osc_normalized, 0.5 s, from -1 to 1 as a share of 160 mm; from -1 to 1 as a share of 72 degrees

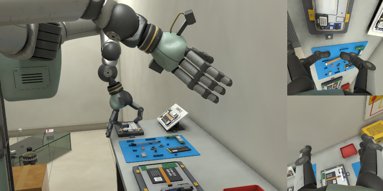R 441 -486 1189, 86 -9 -50, -29 -90 -33, 126, tips 0 -75 145, 23 74 147, 0 74 147, -23 74 147. L 400 117 907, 35 -13 -93, 93 -8 36, 22, tips 0 20 129, 23 -102 129, 0 -19 130, -23 -102 129. Base. Camera 82 -1180 1298, 27 94 -20, 96 -28 -4

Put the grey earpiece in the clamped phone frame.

[0.001, -0.002, -0.001, 0.000, 0.000, 0.000, -1.00, 0.000, 0.000, 0.000, 0.000, 0.000, 0.000, 0.000, 0.000, 0.000, 0.000, 0.000, 0.000, 0.155, -0.617, -0.028, -0.006, 0.088, -0.017, 0.66, 0.000, 0.000, 0.000, 0.000, 0.000, 0.000, 0.000, 0.000, 0.000, 0.000, 0.000, 0.000, 0.000, 0.000, 0.000]
